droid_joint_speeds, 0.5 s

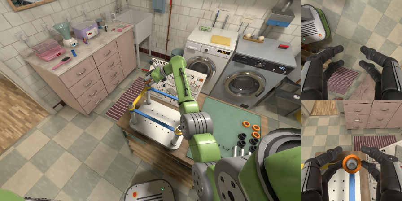R joints 3 10 68 27 65 -94 65, 698 -85 272, 44 56 -70, 78 -62 0, 37, tips 18 -27 146, 18 27 147, -18 27 146, -18 -27 147. L joints 78 -23 80 52 54 -140 -129, 163 585 162, 0 0 -100, 26 97 0, 34, tips 18 25 146, 18 -25 146, -18 -25 147, -18 25 147. Torso joints 818. Base. Head -9 52. Camera 107 -11 817, 61 -10 -79, -17 -99 0

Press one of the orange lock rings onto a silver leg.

[0.00, -0.02, -0.06, 0.01, -0.02, 0.08, -0.08, 0.63, 0.000, -0.010, -0.001, 0.000, 0.010, 0.000, 0.000, 0.013, 0.002, 0.000, -0.011, 0.000, 0.00, 0.00, 0.00, 0.00, 0.00, 0.00, 0.00, 0.73, 0.000, 0.000, 0.000, 0.000, 0.000, 0.000, 0.000, 0.000, 0.000, 0.000, 0.000, 0.000, 0.000, 0.000, 0.000, 0.000, 0.00, 0.00]
